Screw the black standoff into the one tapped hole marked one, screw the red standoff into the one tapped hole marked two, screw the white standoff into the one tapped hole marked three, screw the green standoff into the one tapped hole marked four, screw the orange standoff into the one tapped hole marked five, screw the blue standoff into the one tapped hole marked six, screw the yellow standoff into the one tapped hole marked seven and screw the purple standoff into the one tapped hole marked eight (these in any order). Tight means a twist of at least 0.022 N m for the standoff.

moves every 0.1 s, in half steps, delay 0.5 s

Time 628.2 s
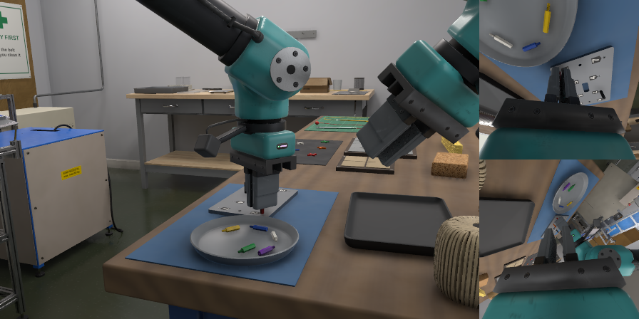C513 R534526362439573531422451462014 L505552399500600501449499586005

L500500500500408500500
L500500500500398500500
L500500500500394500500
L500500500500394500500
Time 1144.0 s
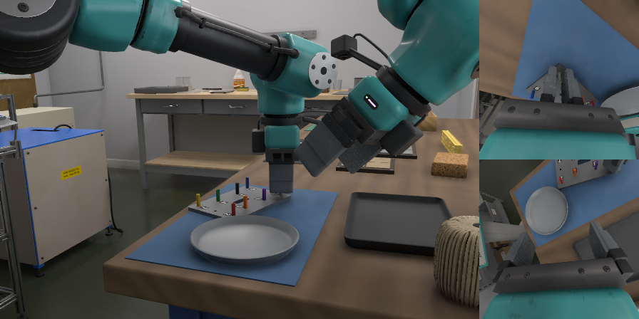C513 R524532373439573531561519577094 L514553421500600500496500400013

L454484503513542495540
L442482501518552495540
L432480501522564496540
L424480503525572497540
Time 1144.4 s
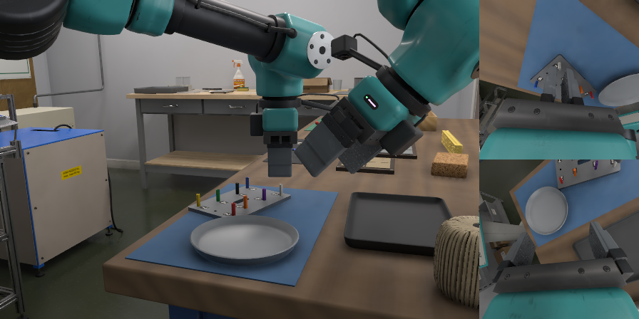C513 R524532373439573531561519577094 L513545421501600502493502400013

L418478504529576502540
L415476503534580504540
L416478500534578506532
L415478503536574510500
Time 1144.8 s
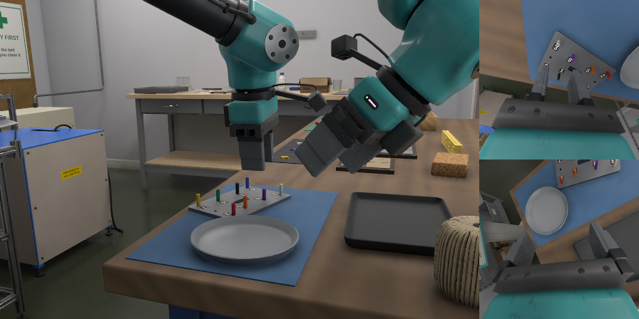C513 R524532373439573530561519577094 L502541422507599512459514410040

L419478501537570514500
L427482500535562514500
L432482502534558515500
L432482502534556517500
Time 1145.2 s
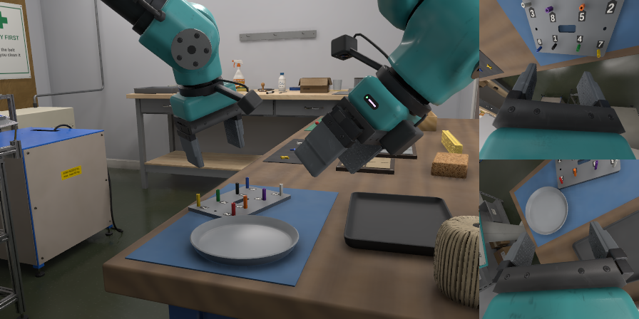C513 R524532373439573530561519577094 L485536422517594528417529453076

L432482502535554519500
L445484502530544516500
L458488501524534512500
L475494501516522509500
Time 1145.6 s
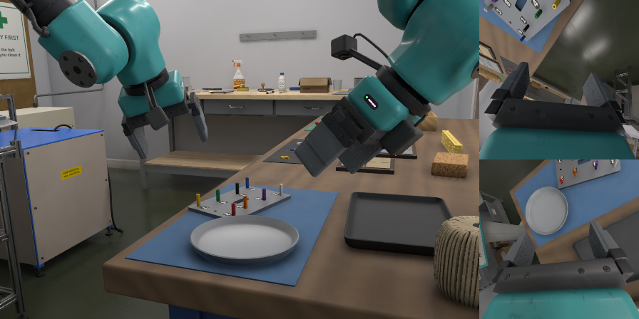C513 R524532373439573531561519577094 L468532423525587543403525507094

L486496503508510503500
L496498501503504501500
hold
hold
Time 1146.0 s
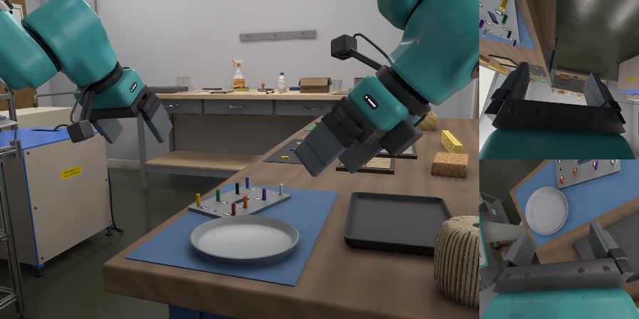C513 R524532373439573530561519577094 L456528423531580552410507543094

hold
hold
hold
hold
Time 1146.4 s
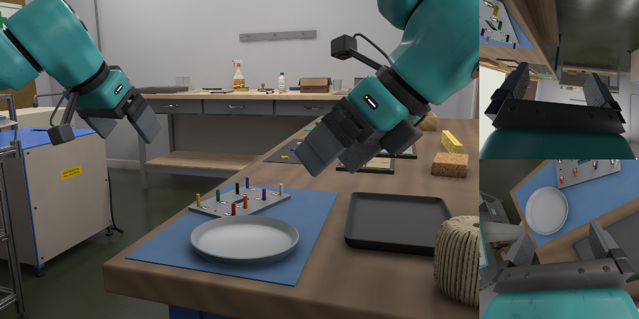C513 R524532373439573531561519577094 L452527423534577554415500553094

hold
hold
hold
hold
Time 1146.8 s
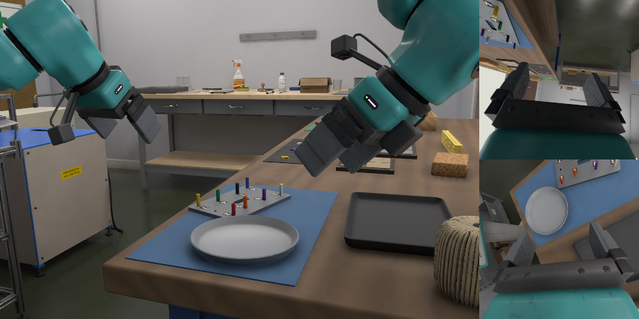C513 R524532373439573531561519577094 L452527423534577554415500553094

hold
hold
hold
hold
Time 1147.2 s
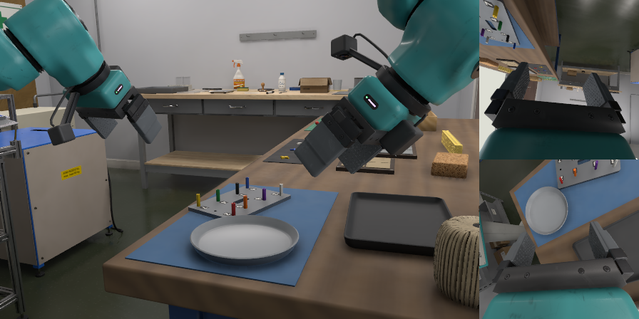C513 R524532373439573531561519577094 L452527423534577554415500553094

done
